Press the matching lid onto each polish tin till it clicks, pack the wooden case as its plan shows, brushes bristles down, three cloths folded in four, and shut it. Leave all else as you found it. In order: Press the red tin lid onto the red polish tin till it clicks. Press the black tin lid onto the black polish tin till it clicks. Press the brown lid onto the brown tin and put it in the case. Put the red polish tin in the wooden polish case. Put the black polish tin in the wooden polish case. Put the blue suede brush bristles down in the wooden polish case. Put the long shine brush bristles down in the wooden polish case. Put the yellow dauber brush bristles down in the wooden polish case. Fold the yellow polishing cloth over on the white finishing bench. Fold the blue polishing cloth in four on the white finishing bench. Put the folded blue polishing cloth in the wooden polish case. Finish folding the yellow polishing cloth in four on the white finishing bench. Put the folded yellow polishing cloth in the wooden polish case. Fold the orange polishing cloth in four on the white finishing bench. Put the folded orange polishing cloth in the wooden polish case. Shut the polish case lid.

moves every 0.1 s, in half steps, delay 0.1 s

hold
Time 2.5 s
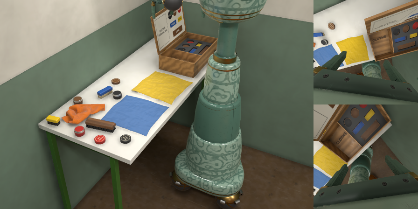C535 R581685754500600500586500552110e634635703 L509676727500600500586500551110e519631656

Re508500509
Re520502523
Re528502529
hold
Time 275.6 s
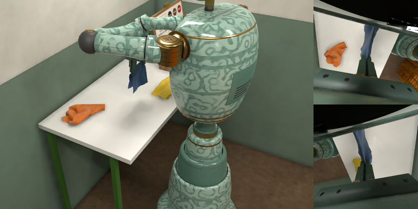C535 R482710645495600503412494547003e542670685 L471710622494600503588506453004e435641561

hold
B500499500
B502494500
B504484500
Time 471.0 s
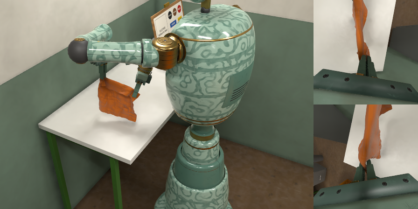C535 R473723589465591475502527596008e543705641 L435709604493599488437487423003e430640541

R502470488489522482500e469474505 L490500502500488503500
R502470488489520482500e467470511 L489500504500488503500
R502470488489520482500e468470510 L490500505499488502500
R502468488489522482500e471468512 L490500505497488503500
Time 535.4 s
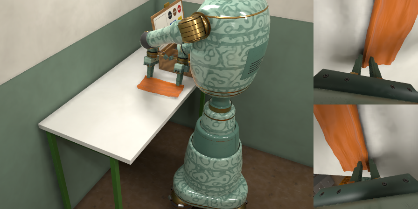C535 R532764682487596476545527585020e596699738 L490764705490598481454479414020e489678649

R502454513522496490504 L503454503518496492504
R496462507518484492500 L501460483512484495500
R494474508512472495506 L500472469508472497504
R491482508507466498500 L501482462505466497500
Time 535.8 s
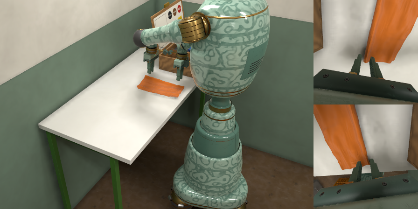C535 R532756685494599489540512591028e589693739 L490756704495600492460491409027e479673641

R488484511507464498503 L500484460504464498504
R488484511507464498500 L498484459504464498500
R488482511507464498504 L497484458504464498504
R490484512507464498500 L498486456504466498500
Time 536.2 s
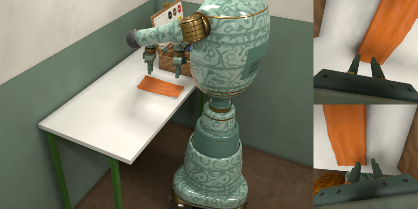C535 R530753687498600493516507599035e584689739 L490752695498600495485495401035e472671632

R488484511506466500504 L499486457506466500503
R487484510507466501500 L499484457506466500500
R487486510507464501503 L498486459504464498504
R485490508506464500500 L503490463501464498500
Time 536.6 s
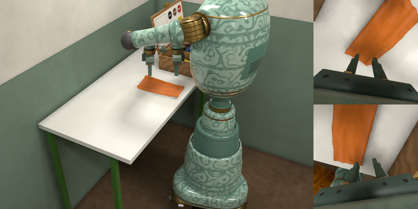C535 R527749689499600499486501599042e580686739 L490749685500600500513500401042e467668622

R484494507503466500503 L508494470501464498500
R482498503503464500500 L511498475500464500500
R480500502500464500503 L514502478500464500506e495492490
R479502500500464500500 L514504478500464500500
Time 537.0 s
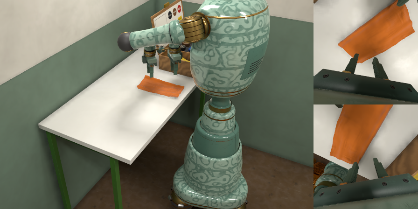C535 R524749690500600500464500593048e577685738 L492749680500600500536500407048e466667618

R477502499500466500503 L514502480500466500503
R479502497500464500500 L515502479500466500500
R480502499499464502503 L515504479500464500500
R480504499500464503500 L515504479498464499500
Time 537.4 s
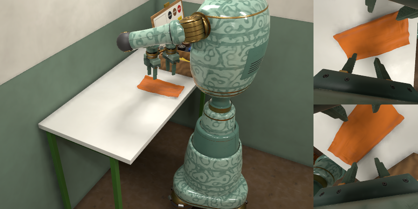C535 R518749690500600500439500579054e575685735 L495749675499600501561501421051e465667615

R479504500502466501503 L515502479498464499506
R479502500500464500500 L514502480500464500500
R479502500500464500500 L514504480500464500500
R482502500500468500500 L513504482500468500500
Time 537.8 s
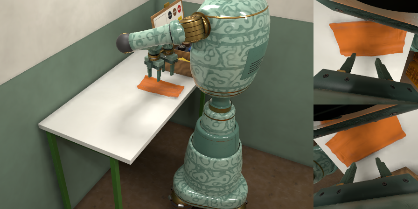C535 R514750690500600500423500563057e572685732 L497750672500600500577500437057e465667613

R483502499499472502503 L511502483500472500500
R488500498499480502500 L508500488500480500500
R494500500502488501500 L506500492500488500503
R497500500
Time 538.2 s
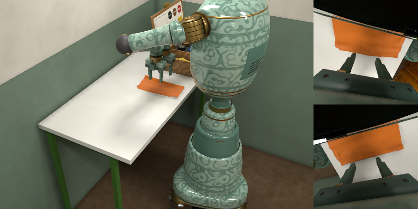C535 R511750690500600500412500548060e571685731 L499751669500600500588500452060e465668612

hold
hold
hold
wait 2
R500504500 L503504500
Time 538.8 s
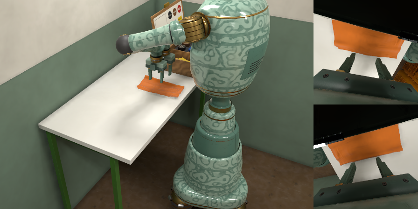C535 R511750690500600500412500547060e570685731 L500751669499600500588500453060e465668612

R502510501500498500500 L503510500500498500500
R500520503500496500500 L503522500500496500500
R499528504500494500500 L504530501500494500500
R499536504498492499500 L506538502500492500500
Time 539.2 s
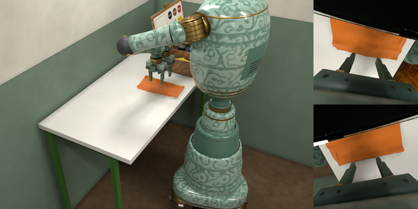C535 R511755691500600500410500544060e571687729 L500756669500600500590500455060e466671612

R499542504500492500500 L504542501500492500500
R499540504499494502500 L503542503500492500500
R499534504499494502500 L504536501501494498500
R499522504 L504524501501496498500
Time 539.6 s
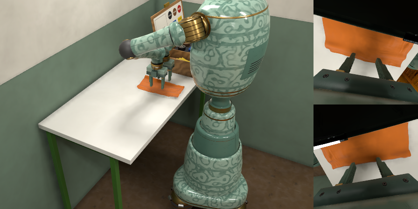C535 R510763692500600500409500540060e572691727 L501763669500600500592500460060e468676614

R502514501500496500500 L502514501500498500500
R500506500
R500502500
hold
